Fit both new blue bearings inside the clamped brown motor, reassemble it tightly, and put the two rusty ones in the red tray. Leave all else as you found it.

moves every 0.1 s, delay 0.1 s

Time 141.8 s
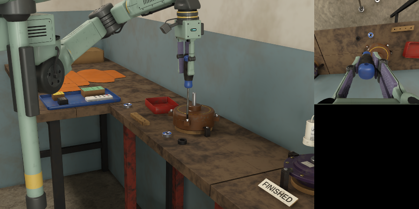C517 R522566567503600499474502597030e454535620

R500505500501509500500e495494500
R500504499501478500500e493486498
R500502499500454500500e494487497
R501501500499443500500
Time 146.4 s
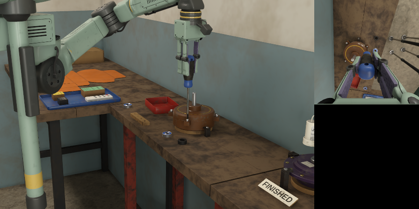C517 R523566567500600503413501450030e456533618

R500499500500557500500e499503502
R500500500500559500500e497501502
R499500500500559501500e495498502
R499500500500557500500e497501502
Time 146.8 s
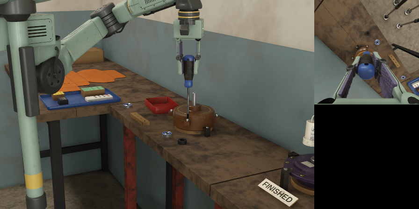C517 R523566567503600502406502535030e455534619

R499500500500558500500e498502502
R499500500500557500500e500504502
R500500500500554500500e497498501
R500503500500535500500e496495500
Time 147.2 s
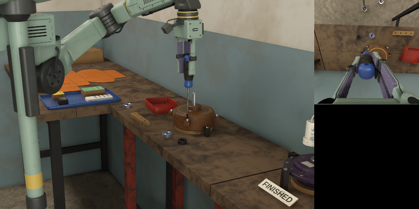C517 R522566567503600500464502593030e454535620

R500505501501509500500
R500504500500478500500
R500502499499455500500e495490498
R500501499500444500500
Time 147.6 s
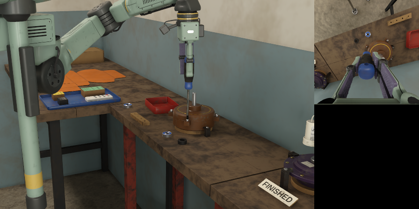C517 R523567567503600500480501598030e452532620

R501501499500443500500
R501501500499442500500e499492496
R501501500499442500500e503499498
R501501500499442500500e504500498
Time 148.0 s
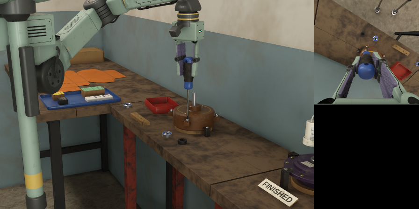C517 R523567567503600502413501550030e450526618

R501501500500442500500e504501498
R501501500500442500500e503500498
R500501501500442500500e503503500
R500501501500441500500
